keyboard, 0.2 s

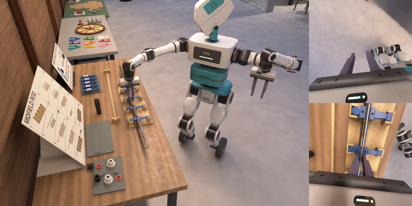R -179 942 1351, 0 100 2, 96 0 27, 15. L 607 808 1187, 0 100 0, -85 0 53, 44. Base. Camera 994, -1 59 81, 100 2 0

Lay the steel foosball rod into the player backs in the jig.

R> f3 x15
